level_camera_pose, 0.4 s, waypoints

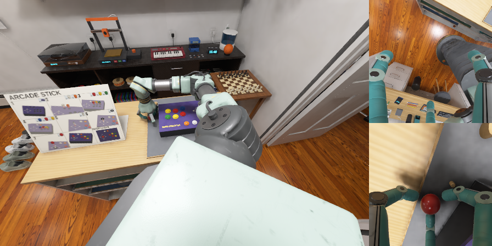R -206 587 494, 0 100 1, 100 0 -1, 46, tips 0 -31 133, 27 15 133, -27 15 133. L -430 133 -85, 0 100 0, 46 0 89, 142, tips 0 82 147, 71 -41 147, -71 -41 147. Base. Head -62 52. Camera 605, 0 79 62, 100 0 0
R448647374500600501600500499046t500500500i500500500m500500500 L392533229500600500546500589142t500500500i500500500m500500500 B500500500 E500500

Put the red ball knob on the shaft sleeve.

R448647373500600501600500498032t500509500i495498500m505497500 L393533229500600500546500589142 B500500501 E501500
